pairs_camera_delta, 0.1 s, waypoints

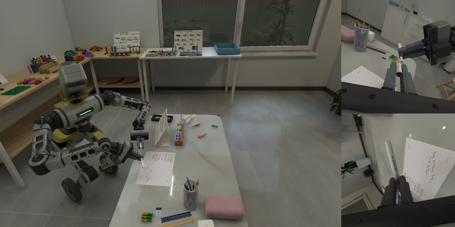R -170 244 1085, 78 41 47, -57 79 24, 10. L -176 197 1159, 20 63 -75, -97 2 -25, 10. Base. Camera 919, -4 -87 -49

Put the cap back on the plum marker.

R: position x=-5 y=-8 z=-5 rotation rx=+5.5 ry=+2.4 rz=+3.3 grip=-10 | L: position x=-7 y=-1 z=-10 rotation rx=-3.3 ry=+0.5 rz=+0.3 grip=-10 | base forward=+0 left=+0 turn_left=+0.0
